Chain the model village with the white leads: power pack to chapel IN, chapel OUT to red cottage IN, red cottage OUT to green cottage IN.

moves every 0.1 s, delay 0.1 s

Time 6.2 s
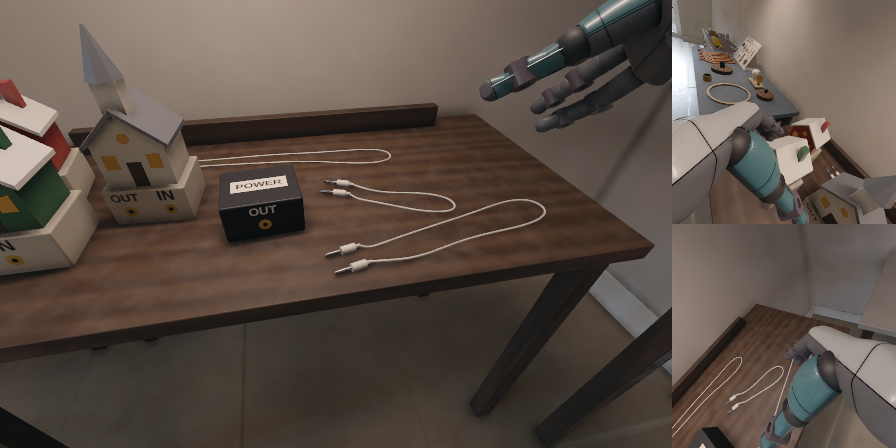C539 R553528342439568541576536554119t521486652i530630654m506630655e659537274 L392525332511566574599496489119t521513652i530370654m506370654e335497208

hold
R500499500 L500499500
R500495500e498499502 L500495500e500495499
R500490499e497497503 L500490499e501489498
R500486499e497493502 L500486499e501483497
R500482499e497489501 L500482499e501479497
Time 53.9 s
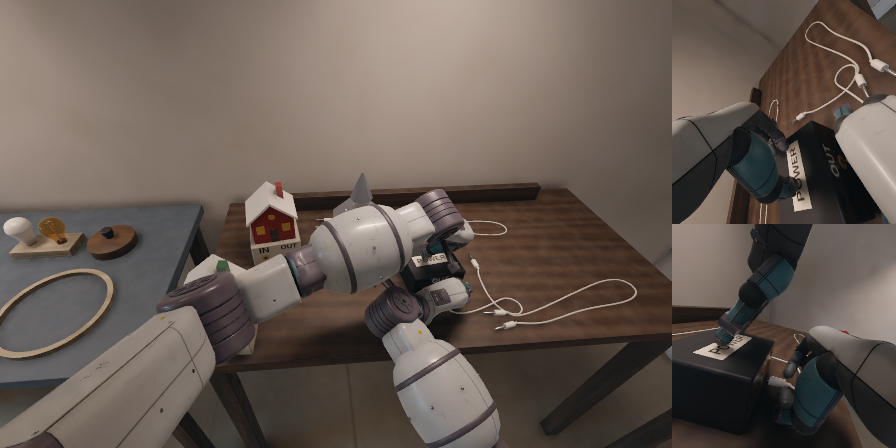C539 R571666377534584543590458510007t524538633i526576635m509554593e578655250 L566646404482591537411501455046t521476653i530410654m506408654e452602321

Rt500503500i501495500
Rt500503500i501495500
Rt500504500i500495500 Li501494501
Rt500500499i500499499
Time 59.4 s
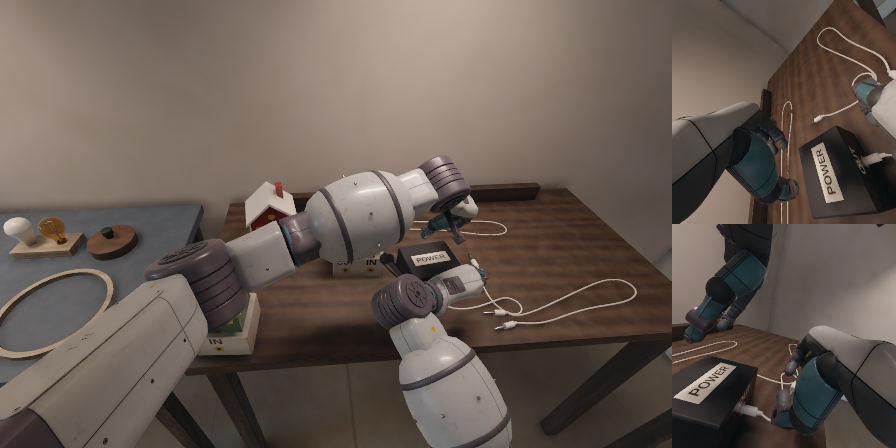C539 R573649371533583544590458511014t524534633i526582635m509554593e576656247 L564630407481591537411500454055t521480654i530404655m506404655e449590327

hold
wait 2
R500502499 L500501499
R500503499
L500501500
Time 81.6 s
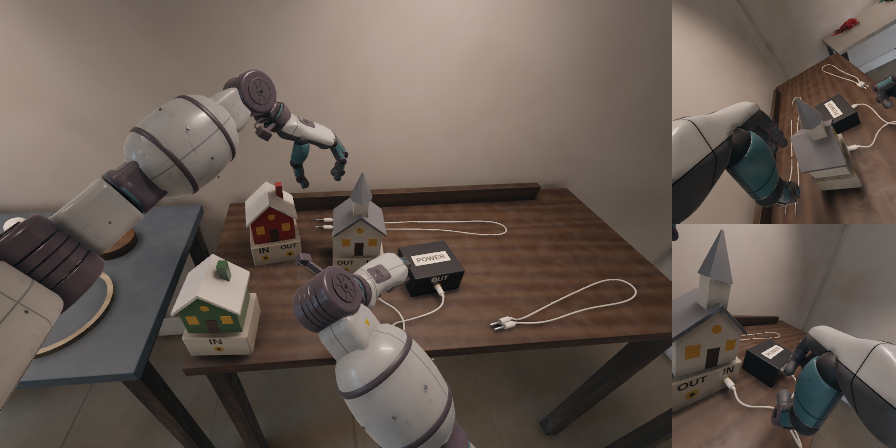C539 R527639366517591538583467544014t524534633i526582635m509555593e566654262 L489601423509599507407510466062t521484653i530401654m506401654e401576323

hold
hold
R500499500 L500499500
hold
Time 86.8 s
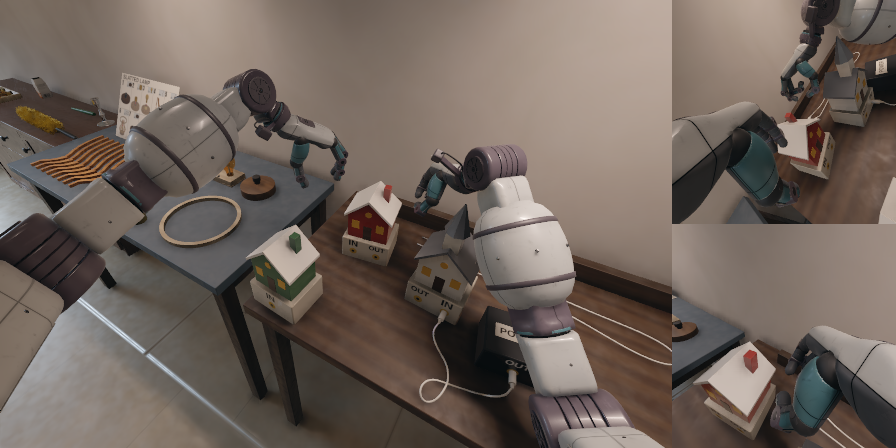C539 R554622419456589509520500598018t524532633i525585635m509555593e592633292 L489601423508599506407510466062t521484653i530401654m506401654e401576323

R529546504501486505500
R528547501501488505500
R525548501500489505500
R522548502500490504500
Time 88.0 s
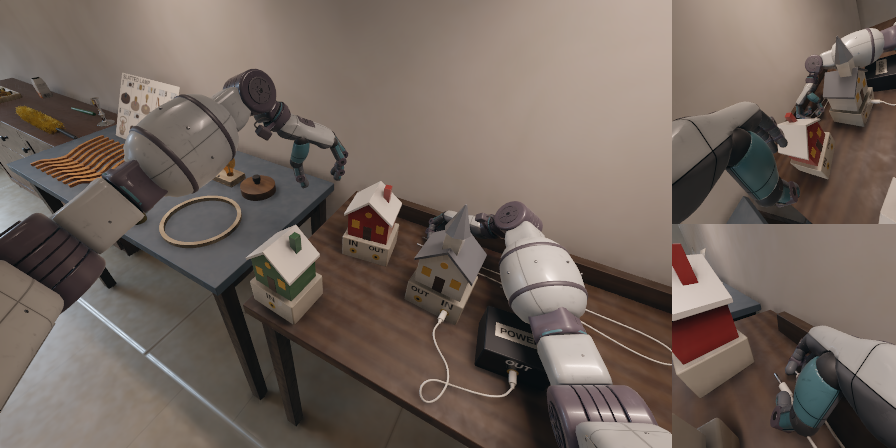C539 R573665426444583492487500599018t524532633i525585635m509555593e597630293 L489601423508599506407510466062t521484653i530401654m506401654e401576323

hold
hold
R500500501
hold
hold
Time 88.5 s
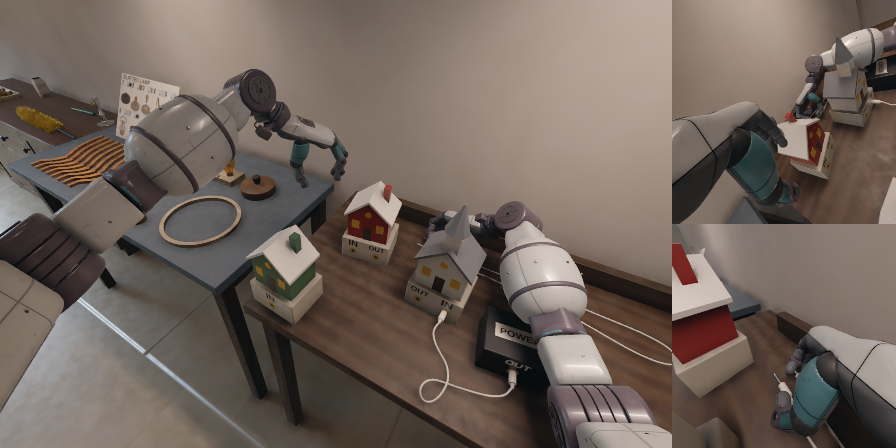C539 R573665426445583492487500599018t524532633i525585635m509555593e597630293 L489601423508599506407510466062t521484653i530401654m506401654e401576323

hold
R499501500500499500500
R499504499501499499500
R499505499501499499500
R499506499
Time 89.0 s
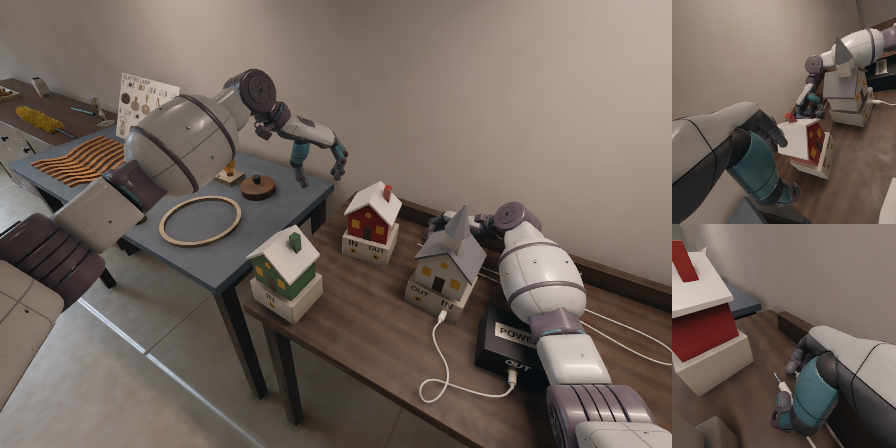C539 R573666426445583492486500599018t524532633i525585635m509555593e597630293 L489601423508599506407510466062t521484653i530401654m506401654e401576323

R499505500500499499500
R499506499
R500505499
R500506500
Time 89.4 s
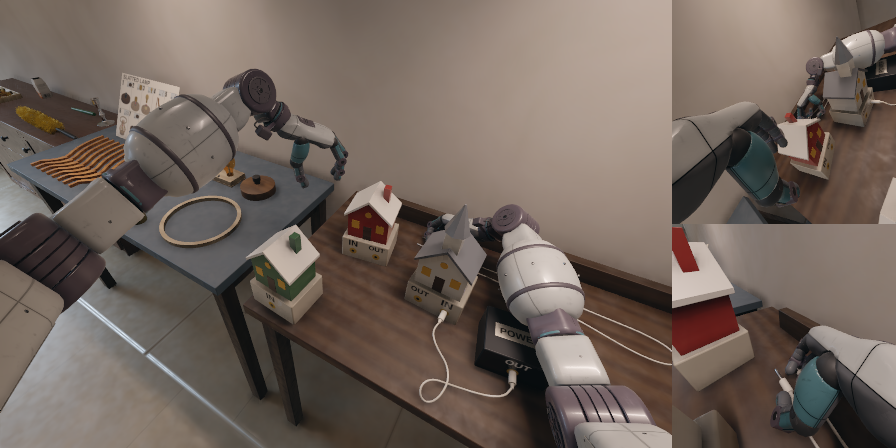C539 R573669426446584492485500599018t524532633i525585635m509555593e597630293 L489601423508599506407510466062t521484653i530401654m506401654e401576323

R500506500
R499506500
R500506500
R500500500
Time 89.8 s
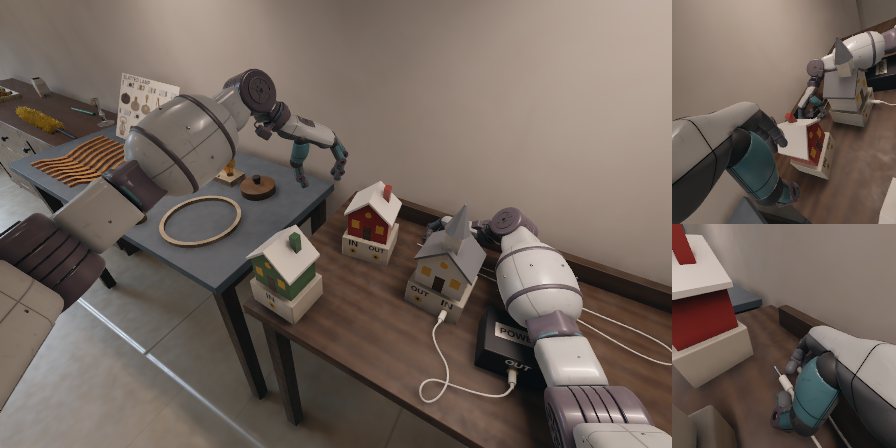C539 R573671426446584492485499599018t524532633i525585635m509555592e596630293 L489601423508599506407510466062t521484653i530401654m506401654e401576323

hold
hold
Rm499499501
hold
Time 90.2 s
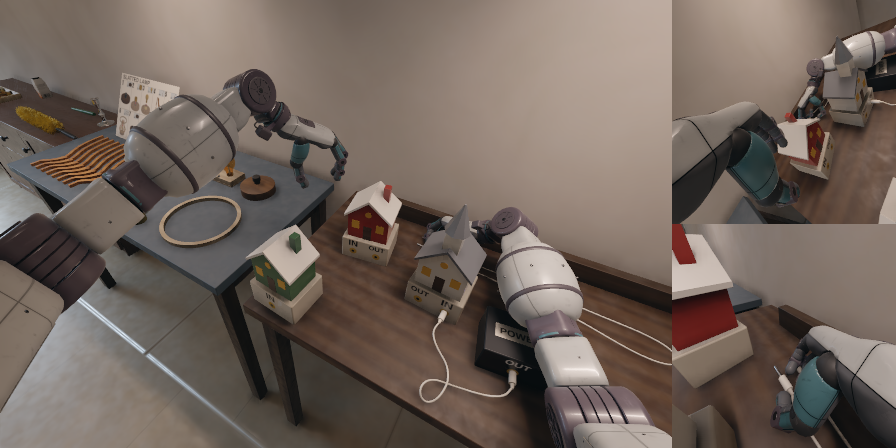C539 R573670426447584492485500599018t524532633i525585635m509555593e596630293 L489601423508599506407510466062t521484653i530401654m506401654e401576323

hold
hold
R499500500t500503500i500497500
Rt500505500i500495500m501501499
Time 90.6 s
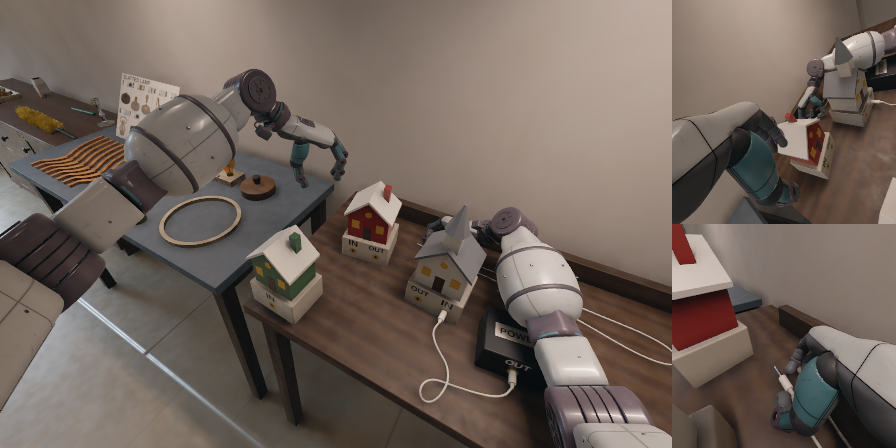C539 R573670426446584492485500599017t524532633i525584635m508554594e596630293 L489601423508599506407510466062t521484653i530401654m506401654e401576323

hold
Ri501495500
Ri501495500
Rt500501500i501495500
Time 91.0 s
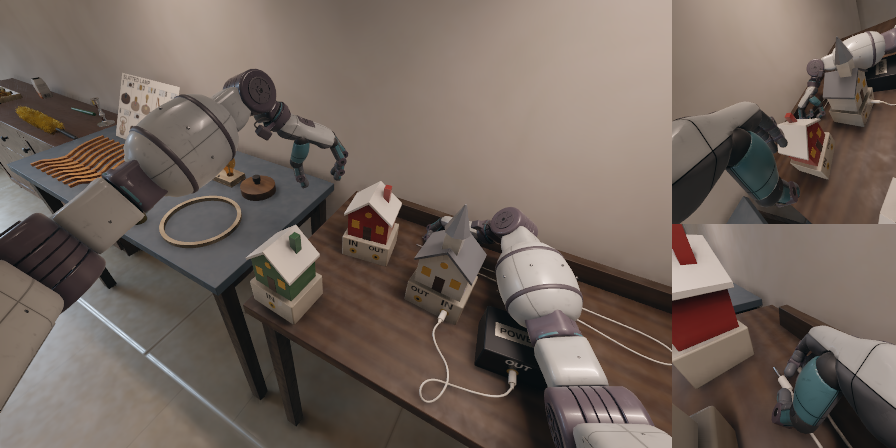C539 R573670426446584492485500599011t524536633i526580635m509555593e596630293 L489601423508599506407510466062t521484653i530401654m506401654e401576323

Rt500502500i500495500
Rt500503500i500495500
Rt500504500i500495500
R499501500t500499499i501495500
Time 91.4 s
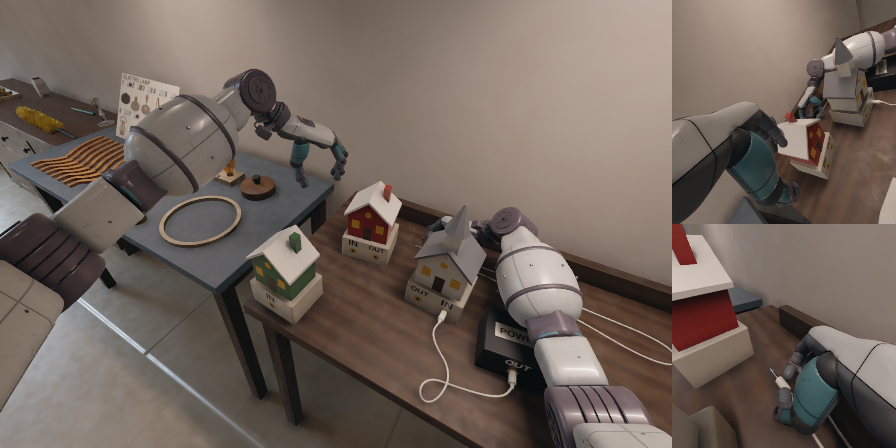C539 R573670426446584492485500599005t524538634i527573635m509555593e596630293 L489601423508599506407510466062t521484653i530401654m506401654e401576323

Rt500501499i500500499
Rt500502499i500499499m500500497
R500501500t500504499i500499499m500499496
hold
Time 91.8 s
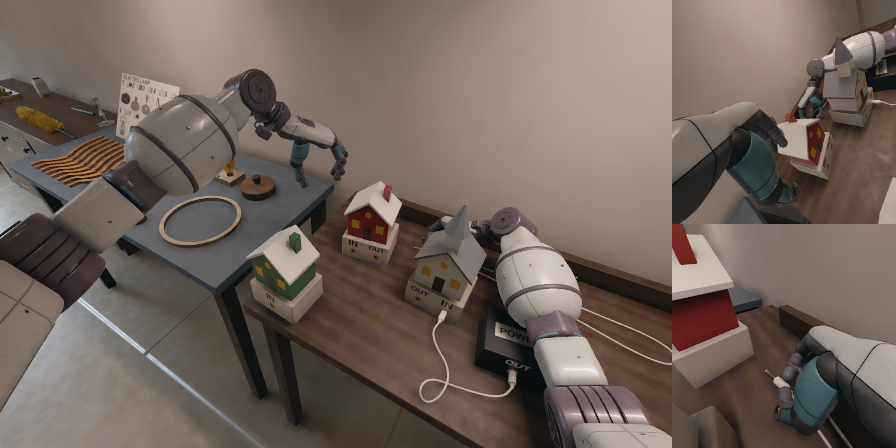C539 R573671426446584492485500599003t524539633i527571635m509555591e596630293 L489601423508599506407510466062t521484653i530401654m506401654e401576323

R500501500m500500496
Ri500498500m500500496
R499501500t500502500
Rm500500498
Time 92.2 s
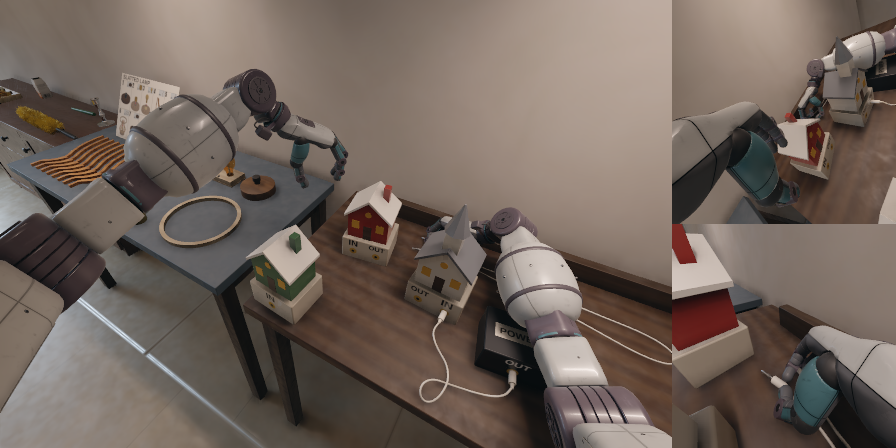C539 R573671426446584492485500599000t524541632i527569634m509554586e596630293 L489601423508599506407510466062t521484653i530401654m506401654e401576323

Rt500503500i500498500
Rt501503499m500501498
Rt501504499i501497499
Rm500500497
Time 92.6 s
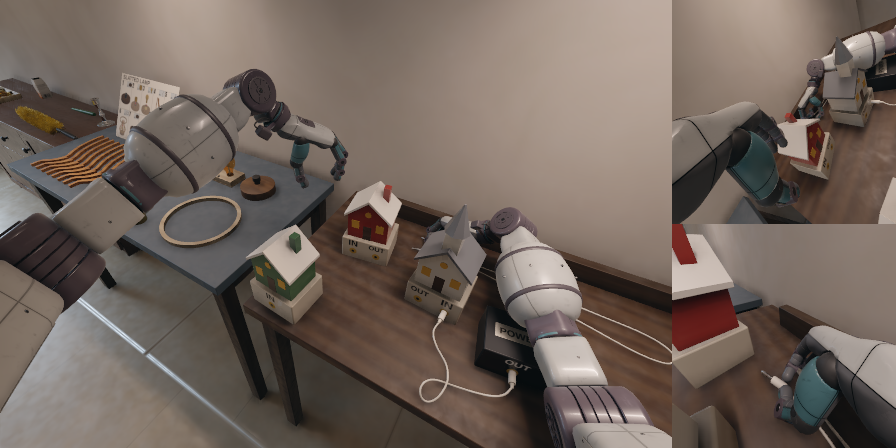C539 R572671426446584492485500599000t524541633i527569635m509555584e596630293 L489601423508599506407510466062t521484653i530401654m506401654e401576323

Rm500500498
Rm500500498
hold
hold
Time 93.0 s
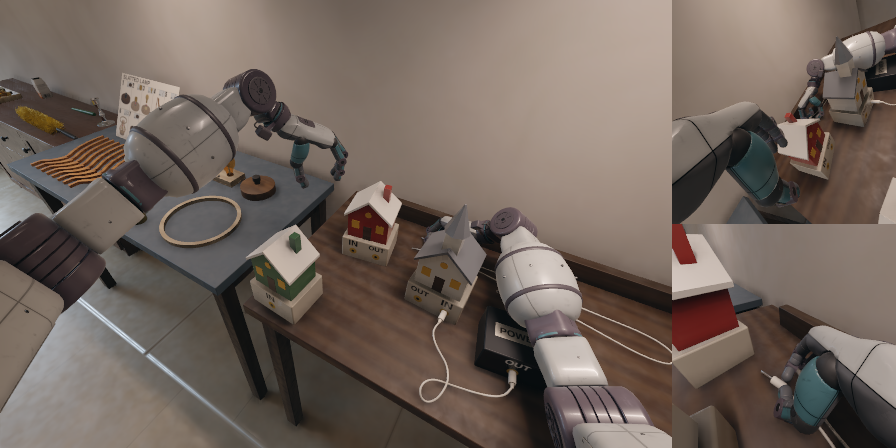C539 R572671426446584492485500599000t524541633i528569635m509555582e596630293 L489601423508599506407510466062t521484653i530401654m506401654e401576323

hold
Ri500497499
Rt500502499i500499499
Rt500499500i500501500
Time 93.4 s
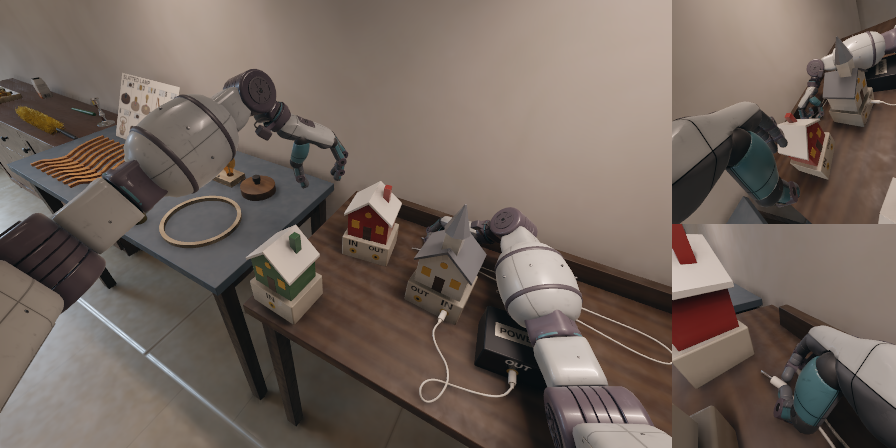C539 R572671426446584492485500599000t524542633i528569635m509555581e596630293 L489601423508599506407510466062t521484653i530401654m506401654e401576323

R499500501
R498499501t500498500
R497500501t500498500i500502500
R497501500t500497500i500503500
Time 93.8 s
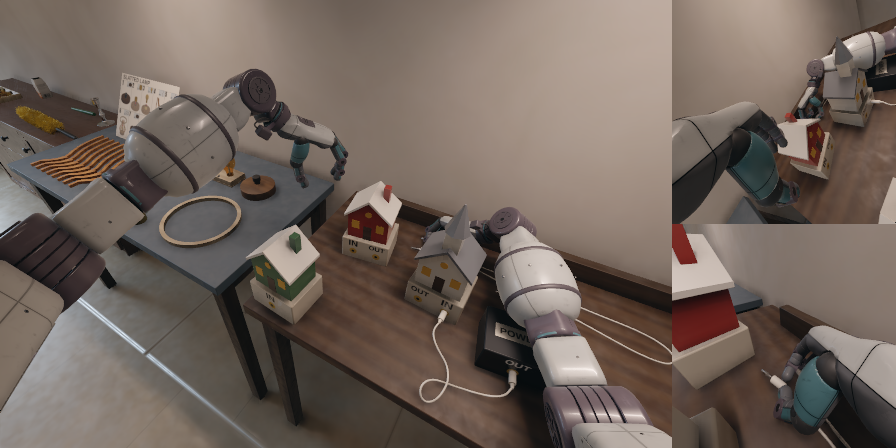C539 R572671426446584492485500599002t524540633i528570635m509555581e596630293 L489601423508599506407510466062t521484653i530401654m506401654e401576323

R498502500t500495500i499507500m500500503
R499503500t500497500i499507500m500501505
R500504500t500499500m500500507
R500506500t500501500i499502500m500501508
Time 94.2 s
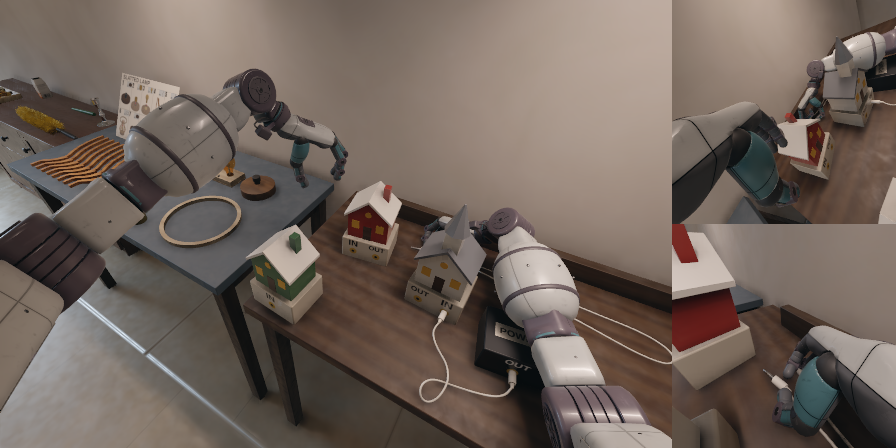C539 R571671426446584492485500599008t524537633i527576635m509555583e596631293 L489601423508599506407510466062t521484653i530401654m506401654e401576323

R500500500m499500507
Rt500501500m499501508
Rm499500508 L500500501
Rm500500508
